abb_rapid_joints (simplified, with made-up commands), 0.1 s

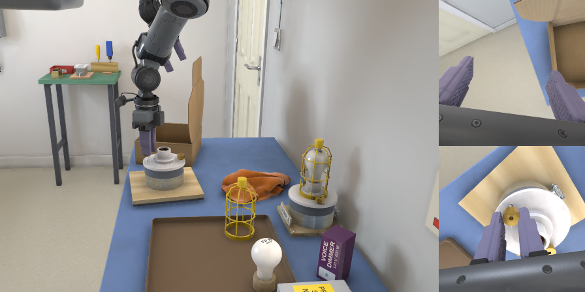R joints 74 -10 -126 96 -59 -19 -144, 247 56 132, 0 0 -100, 34 94 0, 21. L joints 7 116 -56 127 -15 -16 -106, 325 523 309, 43 9 -90, -48 -82 -31, 94. Torso joints 787. Base. Camera 336 -1039 549, 10 93 -35, 100 -10 3
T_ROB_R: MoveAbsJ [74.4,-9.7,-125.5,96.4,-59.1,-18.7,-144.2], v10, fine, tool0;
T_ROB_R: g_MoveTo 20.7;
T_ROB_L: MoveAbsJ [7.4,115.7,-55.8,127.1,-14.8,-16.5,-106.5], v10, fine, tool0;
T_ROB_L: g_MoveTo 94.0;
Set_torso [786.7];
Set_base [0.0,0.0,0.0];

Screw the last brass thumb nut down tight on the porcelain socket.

T_ROB_R: MoveAbsJ [74.1,-9.6,-125.9,96.0,-58.5,-18.9,-144.7], v50, fine, tool0;
T_ROB_R: g_MoveTo 11.5;
T_ROB_L: MoveAbsJ [7.4,115.7,-55.9,127.1,-14.8,-16.4,-106.5], v10, fine, tool0;
Set_base [-0.1,0.2,0.0];
